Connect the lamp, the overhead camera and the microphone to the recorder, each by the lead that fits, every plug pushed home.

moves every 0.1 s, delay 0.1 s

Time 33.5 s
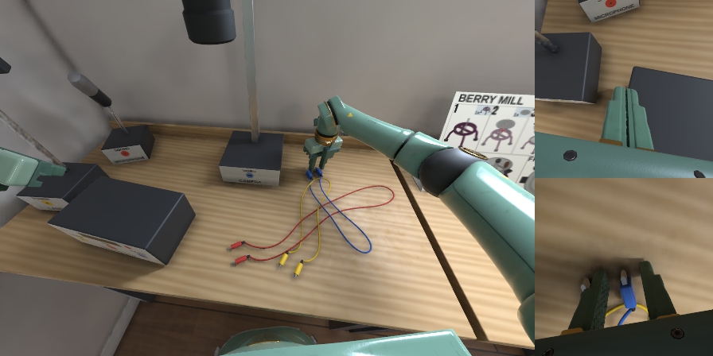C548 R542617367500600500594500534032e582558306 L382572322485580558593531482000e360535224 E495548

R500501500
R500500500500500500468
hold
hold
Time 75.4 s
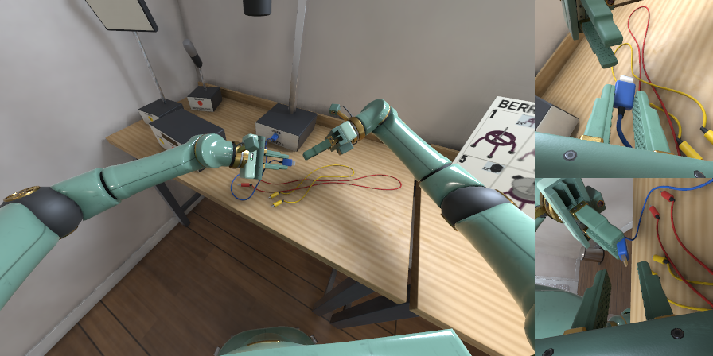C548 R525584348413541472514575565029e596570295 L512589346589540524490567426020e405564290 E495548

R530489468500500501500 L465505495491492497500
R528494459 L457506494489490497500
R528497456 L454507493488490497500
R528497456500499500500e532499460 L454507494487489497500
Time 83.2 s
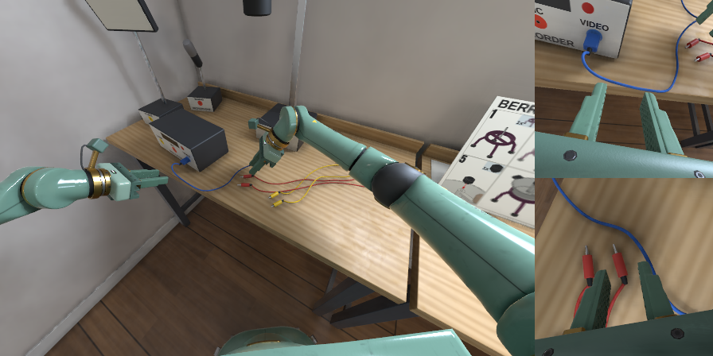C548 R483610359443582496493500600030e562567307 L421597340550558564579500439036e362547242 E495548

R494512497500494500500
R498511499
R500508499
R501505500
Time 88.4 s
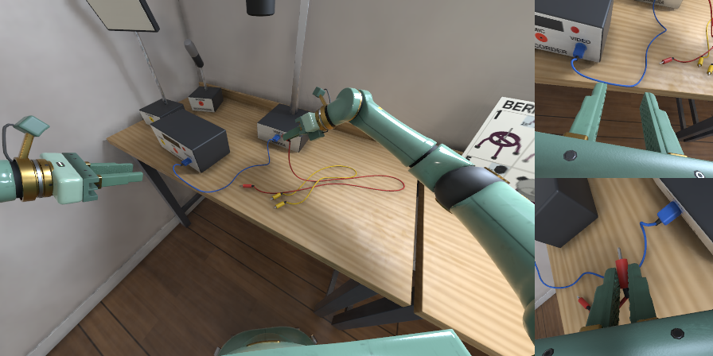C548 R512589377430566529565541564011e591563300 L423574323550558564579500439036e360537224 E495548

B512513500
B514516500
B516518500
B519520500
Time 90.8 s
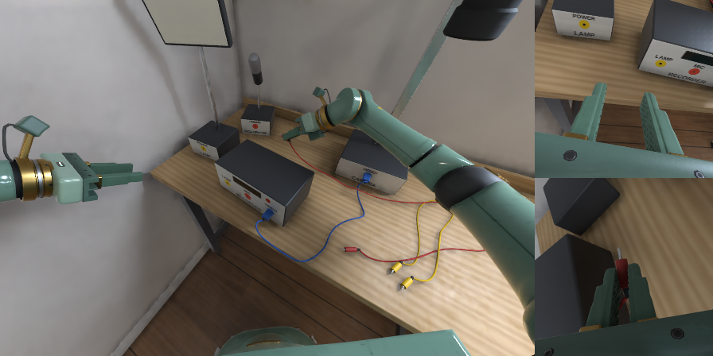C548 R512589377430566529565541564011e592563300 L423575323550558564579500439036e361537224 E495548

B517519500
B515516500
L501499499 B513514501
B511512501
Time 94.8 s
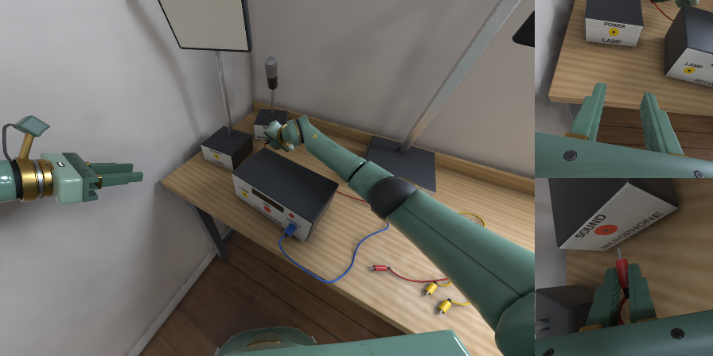C548 R498608399459563566575564486011e563574303 L423574323550558564579500439036e360537225 E495548

hold
R496497504500499501500
R493496510
R496497511500499500500
R500498509
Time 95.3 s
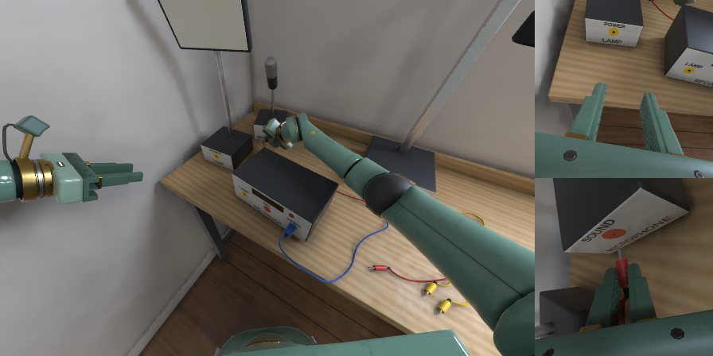C548 R496607402458562566575565487011e560572304 L423574323550558564579500439036e360537225 E495548

hold
hold
R500499500
hold
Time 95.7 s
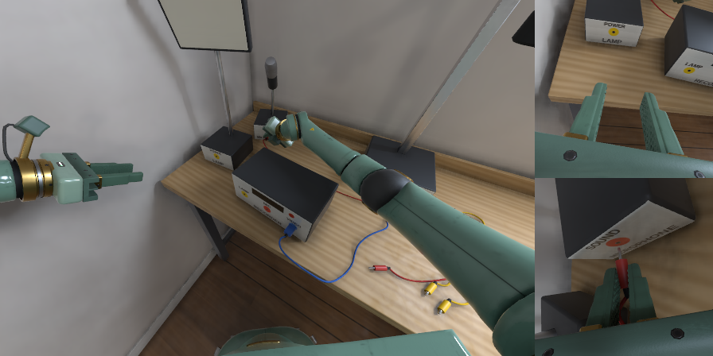C548 R496607403458562566575565487011e558570305 L423574323550558564579500439036e360537225 E495548

hold
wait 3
R501500502
R502500505
R502500508
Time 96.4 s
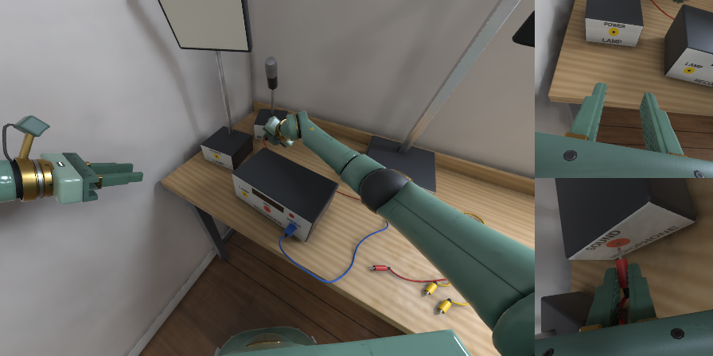C548 R496607404458563566575564487011e557570306 L423574323550558564579500439036e360537225 E495548

R502499510
R503499513501500500500
R503499513
R503499511
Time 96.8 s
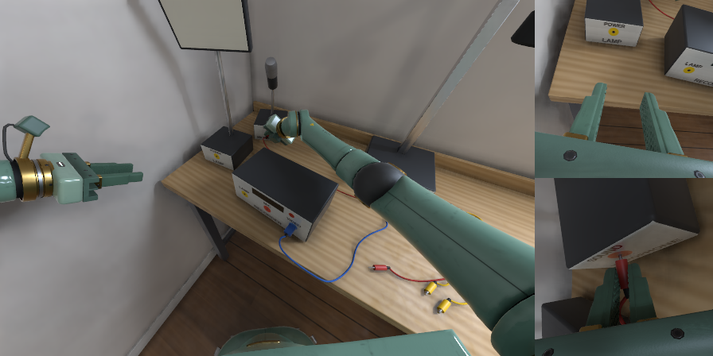C548 R497607408457563565575565487011e553566307 L423574323550558564579500439036e360537225 E495548

hold
R502499504
R502499500
hold
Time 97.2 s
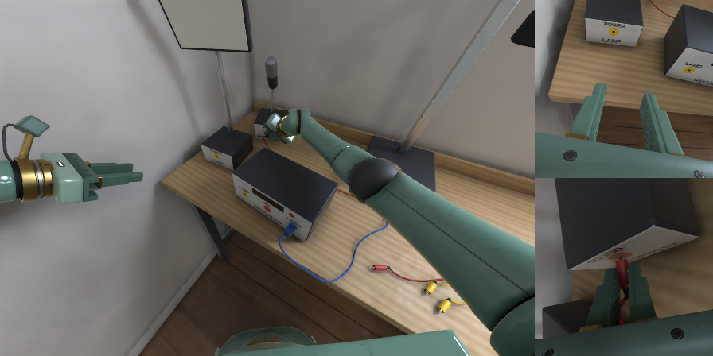C548 R497607409457563565575565487011e551564308 L423574323550558564579500439036e360537225 E495548

hold
hold
hold
R501500501
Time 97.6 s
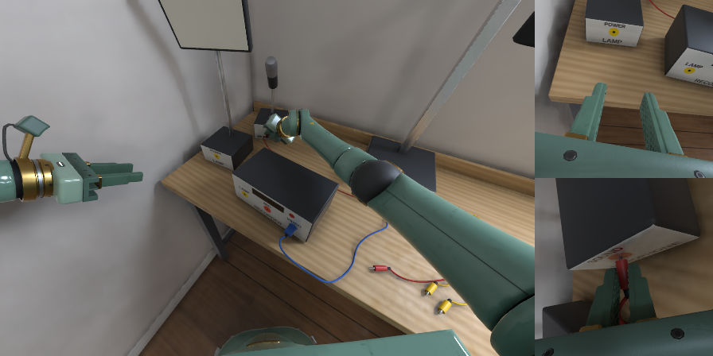C548 R497607409457562565575565488011e552565307 L423575323550558564579500439036e360537225 E495548

R501500503
R502499508
R503500512
R503500511501501500500
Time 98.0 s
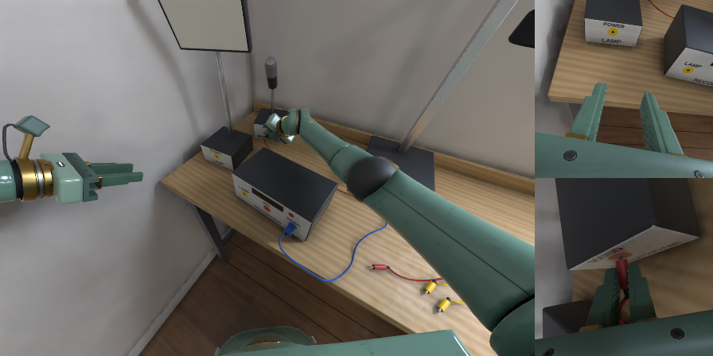C548 R497607410457563565575565487011e549563308 L423574323550558564579500439036e360537226 E495548

hold
R502499501
R502500498
R501500497
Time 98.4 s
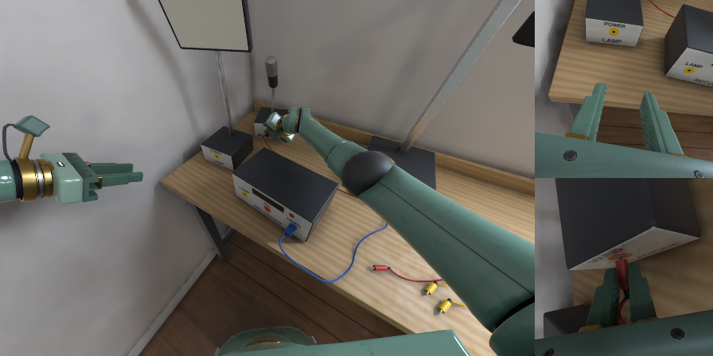C548 R497607411457563565575565487011e546560308 L423575323550558564579500439036e360537225 E495548

hold
hold
R501500500
R501500502
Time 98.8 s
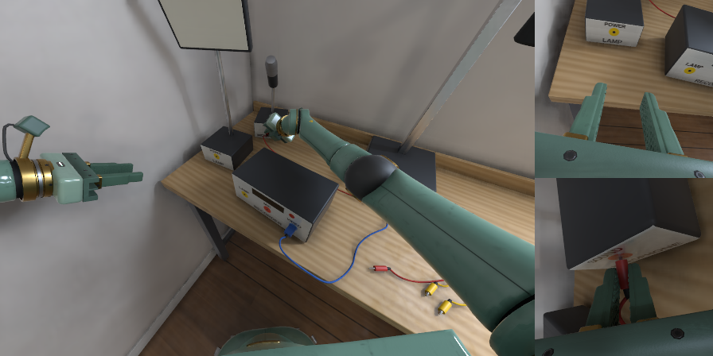C548 R497607411457562566575565488011e548563307 L423575323550558564579500439036e360537224 E495548

R501499504
R501500505
hold
hold
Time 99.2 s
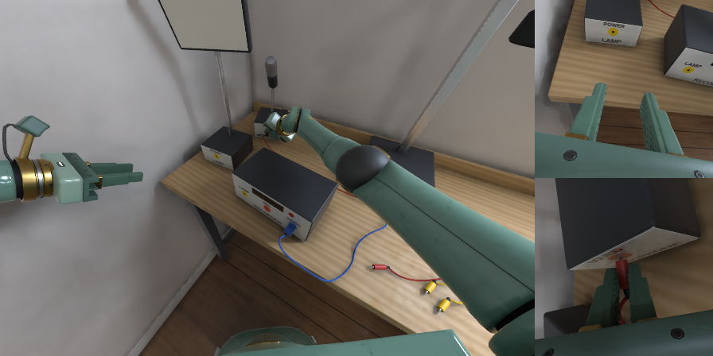C548 R497607412457563565575565487011e542557309 L423574323550558564579500439036e360537225 E495548

hold
R502498504
R502499502
R502500504
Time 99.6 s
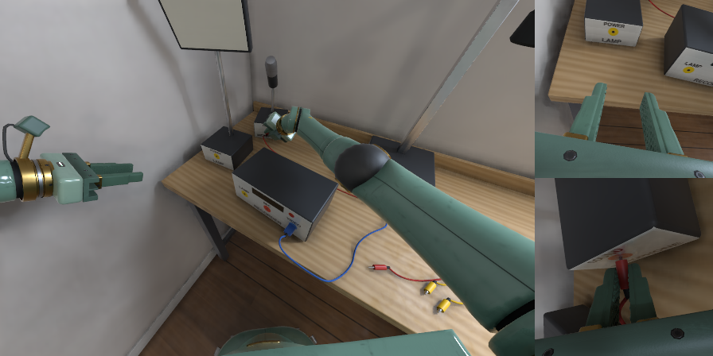C548 R497607412457563564575565487011e541557309 L423574323550558564579500439036e360537225 E495548

hold
hold
hold
hold
R503496504502501500500
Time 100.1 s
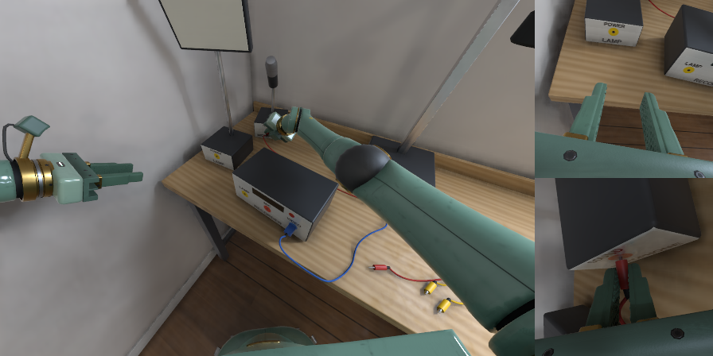C548 R497607412457563565575565487011e542557309 L423574323550558564579500439036e360537225 E495548

R502498498e529517500
R500499494e530516500
R499501492501500500500
R499500491
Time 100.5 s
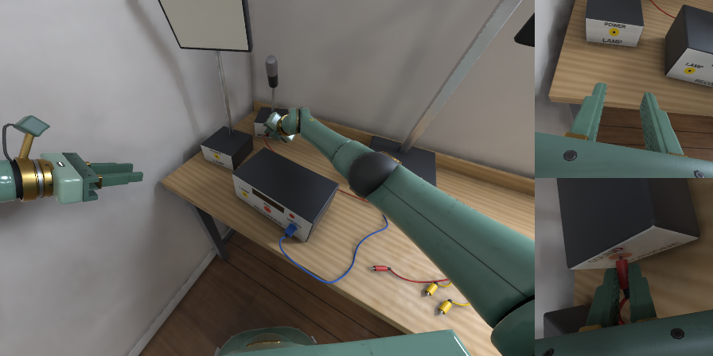C548 R497607410457562566575565488011e550562308 L423575323550558564579500439036e360537224 E495548

R499500491
R499500492
R499500493
R499500494500500500500
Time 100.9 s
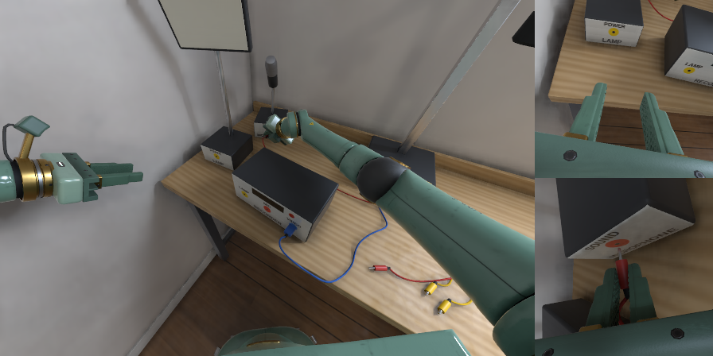C548 R497607407457562566575565488011e555565308 L423574323550558564579500439036e360537225 E495548

R499499496
hold
R500499500
hold
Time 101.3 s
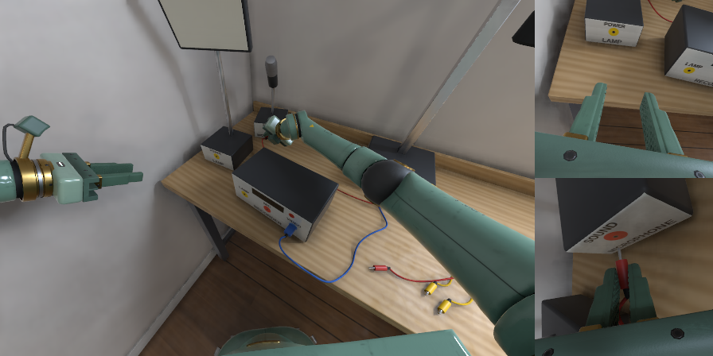C548 R496607405457562566575565488011e557566307 L423574323550558564579500439036e360537225 E495548

R500499500
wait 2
R500500499
R499500497 B503499500
R498499494 B505498500
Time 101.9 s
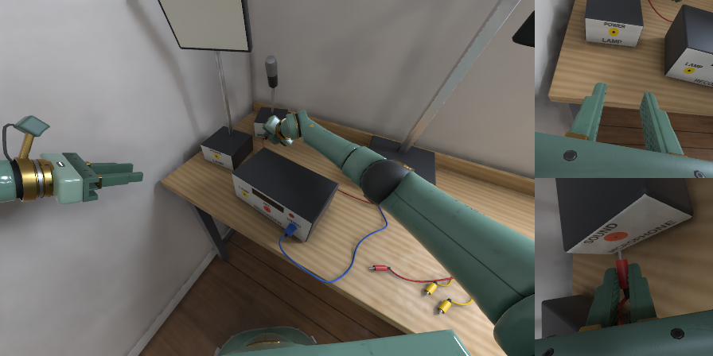C548 R496607405457562566575565488011e557565307 L423574323550558564579500439036e360537225 E495548

R498500493 B507497500
R497500490 B510496500
R496500488 B512495500
R495500487 B512494500
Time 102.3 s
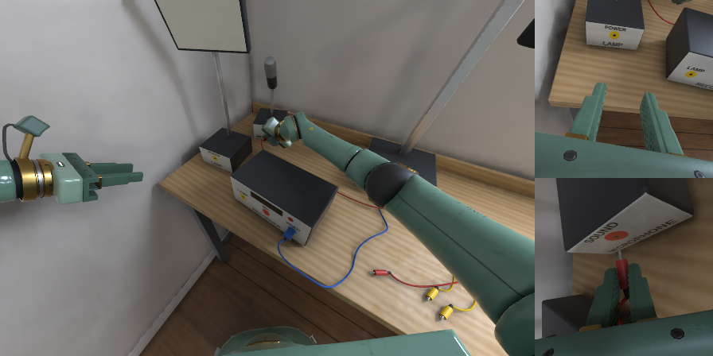C548 R495607402458562566575565488011e560567307 L423574323550558564579500439036e360537225 E495548

R496500486 B513494500
R496499486 B513494500
R495500487 B513494500
R496500488 B512495500
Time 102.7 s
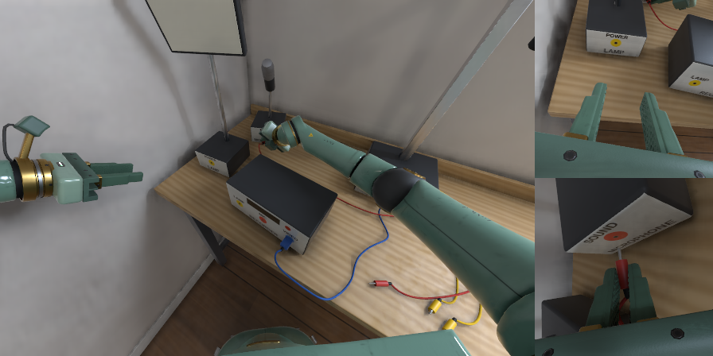C548 R493607396457562566575565488011e564570305 L423574323550558564579500439036e360537225 E495548

R496500490 B510496500
R496499492 B508496500
R498499494 B506497500
R500499496
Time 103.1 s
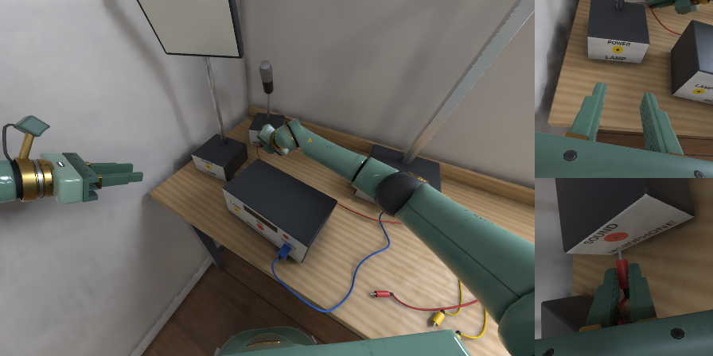C548 R491607392457562566575565487011e566571304 L423575323550558564579500439036e360537225 E495548

hold
hold
hold
hold
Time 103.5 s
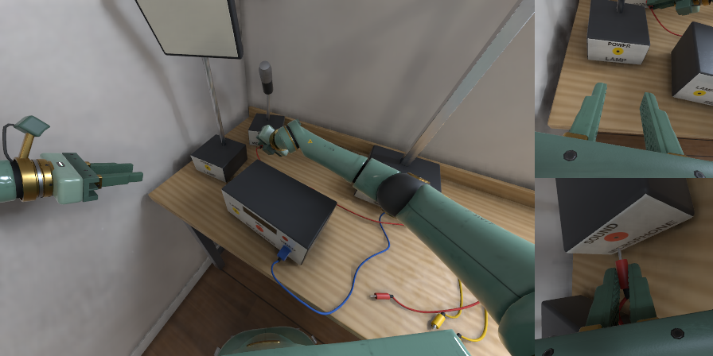C548 R491607391457562566575565488011e567572304 L423574323550558564579500439036e360537225 E495548

R500500503500501500500
R500499505500502500500
R500499506
R501499505
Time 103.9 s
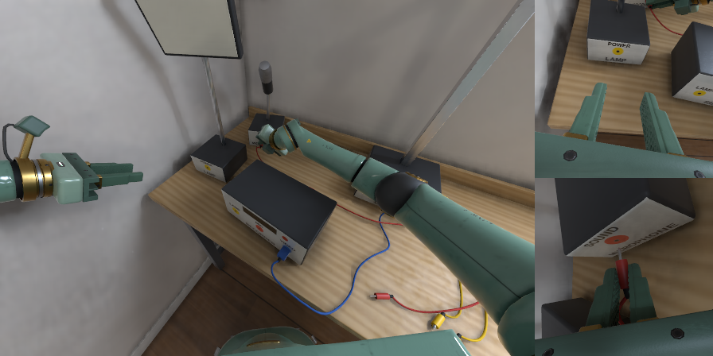C548 R491607392458562566575565486011e566571304 L423574323550558564579500439036e360537225 E495548

R501499505
R502499506
R503499512
R504499517
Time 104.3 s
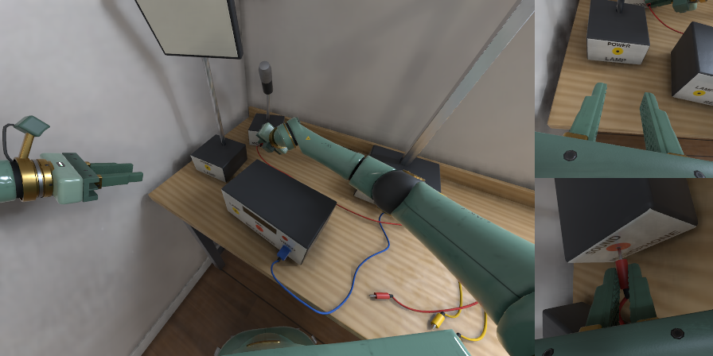C548 R491607394458563566575565486011e564570305 L423574323550558564579500439036e360537225 E495548

R503500514501501500500
hold
R502500505
R502500503
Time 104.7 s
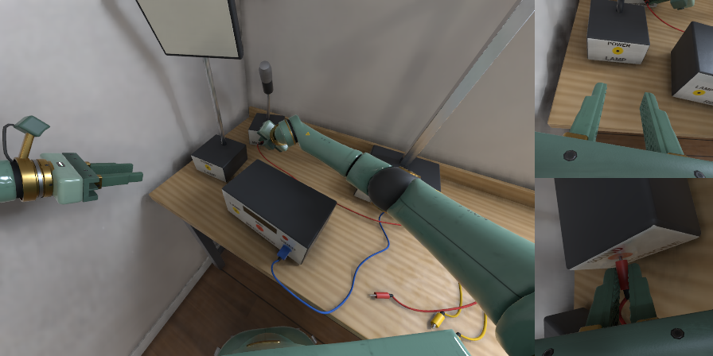C548 R492607398458563565575565486011e562569306 L423574323550558564579500439036e360537225 E495548

hold
hold
R502499503
hold
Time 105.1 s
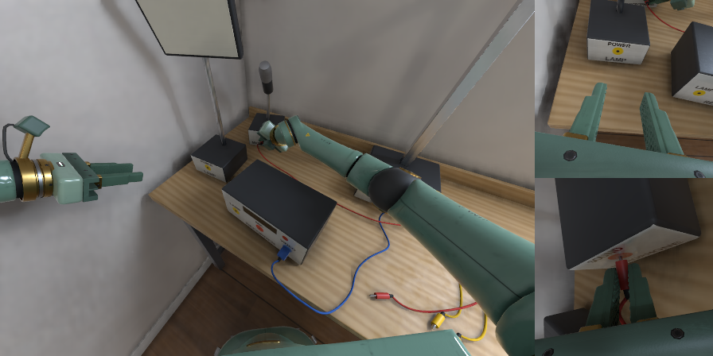C548 R492607397458562566575565486011e562569306 L423574323550558564579500439036e360537225 E495548

hold
R501500503
R501501504
R501501506
R502502509
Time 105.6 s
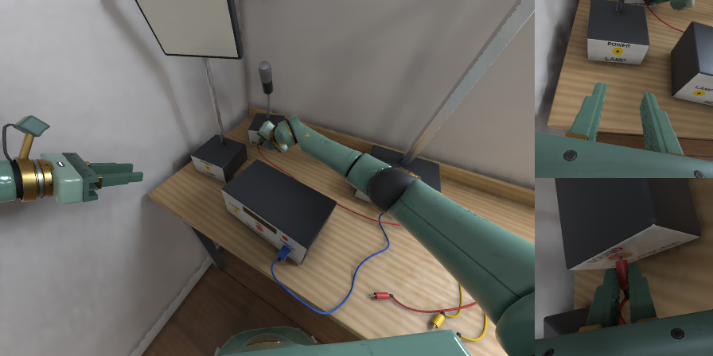C548 R492607397458562566575565486011e562569306 L423574323550558564579500439036e360537225 E495548

R502502511
R503502512
hold
hold
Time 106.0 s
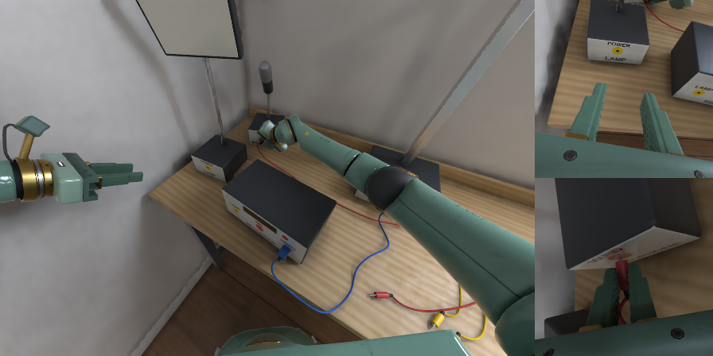C548 R492607399458563565575565486011e561569307 L423574323550558564579500439036e360537225 E495548

R503501504
R503500502
R503500501
hold
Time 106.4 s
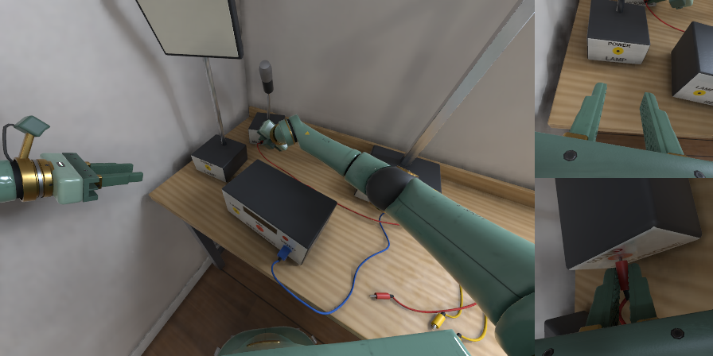C548 R492607399458562566575565486011e561569306 L423575323550558564579500439036e360537225 E495548

R502500502501501499500
hold
hold
R503500501
R503500500501501499510
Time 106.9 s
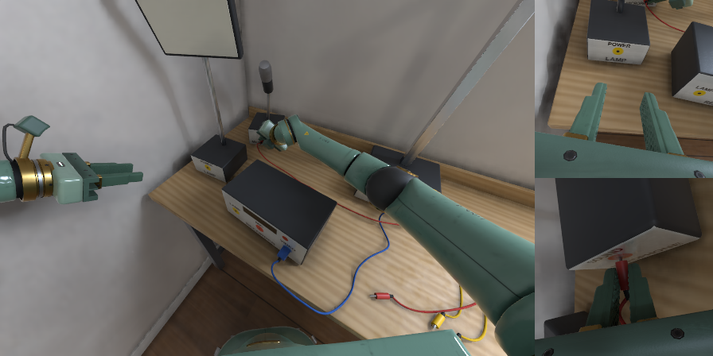C548 R492607399458562566575565486011e561569306 L423574323550558564579500439036e360537225 E495548

R502500500501501499508
hold
hold
hold
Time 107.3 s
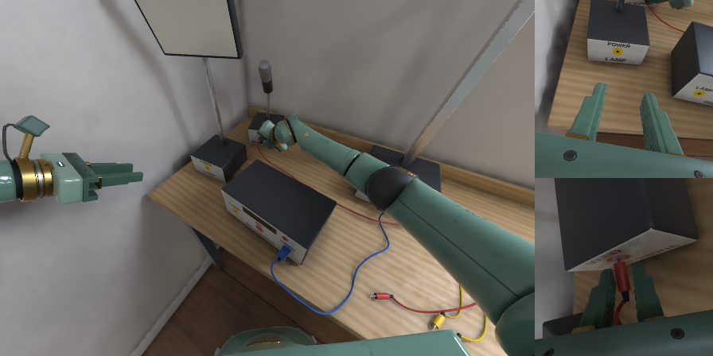C548 R492607399459562567575564486019e561569306 L423574323550558564579500439036e360537225 E495548

hold
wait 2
R500499500500500500481
hold
hold
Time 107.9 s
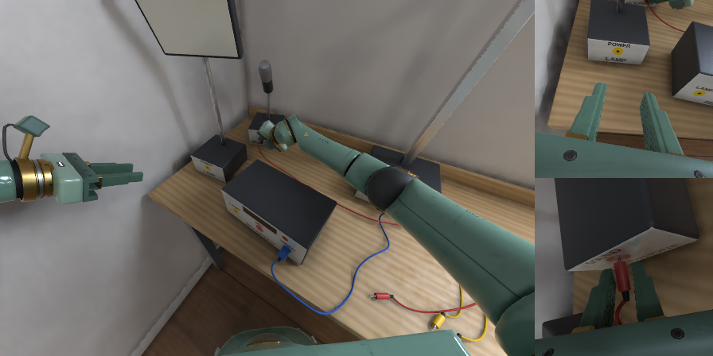C548 R492607399459562567575564486017e561569306 L423574323550558564579500439036e360537225 E495548

R500499500
hold
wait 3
R501499502
R501499505
